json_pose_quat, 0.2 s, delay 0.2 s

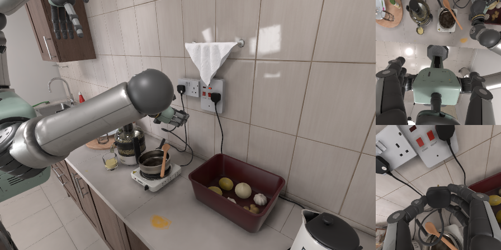R 651 -195 364, 90 0 -43, -17 -92 -35, 42, tips 0 -29 144, 23 27 146, 0 31 146, -23 19 146. L 337 6 733, 0 0 -100, 0 -100 0, 126, tips 0 76 145, 23 -74 147, 0 -74 147, -23 -74 147. Camera 52 -816 698, 66 63 -41, 68 -73 -5
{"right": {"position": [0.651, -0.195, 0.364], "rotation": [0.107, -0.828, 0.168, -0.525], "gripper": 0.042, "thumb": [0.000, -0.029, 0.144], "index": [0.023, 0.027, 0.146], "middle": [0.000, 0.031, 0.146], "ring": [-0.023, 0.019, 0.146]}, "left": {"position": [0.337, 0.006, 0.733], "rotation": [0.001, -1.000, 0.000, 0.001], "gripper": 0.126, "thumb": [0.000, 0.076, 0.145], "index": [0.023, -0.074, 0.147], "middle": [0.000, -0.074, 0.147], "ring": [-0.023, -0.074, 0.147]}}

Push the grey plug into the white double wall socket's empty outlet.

{"right": {"position": [0.698, -0.170, 0.392], "rotation": [0.059, -0.777, 0.077, -0.622], "gripper": 0.027, "thumb": [0.000, 0.008, 0.126], "index": [0.023, 0.004, 0.139], "middle": [0.000, 0.007, 0.139], "ring": [-0.023, -0.003, 0.137]}, "left": {"rotation": [0.000, -1.000, 0.000, 0.000]}}
